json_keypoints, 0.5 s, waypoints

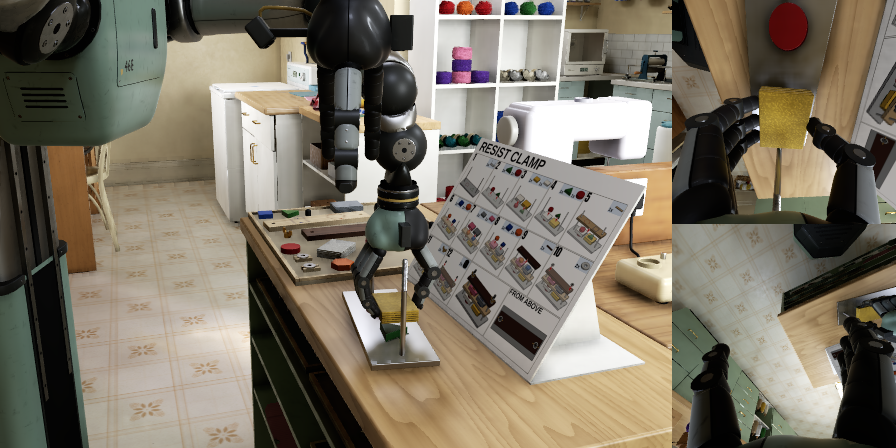R 455 -371 342, 0 0 -100, 0 100 0, 126, tips 0 -75 145, 23 74 147, 0 74 147, -23 74 147. L 519 -78 71, 0 0 -100, 98 19 0, 52, tips 0 35 145, 23 -34 146, 0 -35 146, -23 -35 146. Base. Camera 471 -995 461, -4 96 -28, 100 5 0
{"right": {"points": [455.7, -371.3, 462.5, 455.4, -444.4, 342.5, 455.5, -298.3, 342.4], "thumb": [0.0, -75.3, 145.1], "index": [23.0, 73.7, 146.7], "middle": [0.0, 73.7, 146.7], "ring": [-23.0, 73.7, 146.7]}, "left": {"points": [519.2, -77.6, 191.1, 554.2, -71.0, 71.0, 483.9, -84.7, 71.1], "thumb": [0.0, 34.7, 144.6], "index": [23.0, -34.4, 146.1], "middle": [0.0, -34.6, 146.3], "ring": [-23.0, -34.6, 146.3]}, "base": [0.0, 0.0, 0.000]}

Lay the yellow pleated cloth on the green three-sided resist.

{"right": {"points": [455.6, -371.5, 462.4, 455.3, -444.6, 342.4, 455.4, -298.5, 342.4], "index": [23.0, 73.6, 146.8], "middle": [0.0, 73.6, 146.8], "ring": [-23.0, 73.6, 146.8]}, "left": {"points": [519.2, -75.8, 191.2, 546.9, -70.6, 71.1, 491.3, -81.5, 71.2], "thumb": [0.0, 23.9, 142.5], "index": [23.0, -27.9, 145.1], "middle": [0.0, -29.1, 145.4], "ring": [-23.0, -28.2, 145.4]}, "base": [0.1, -0.1, 0.000]}
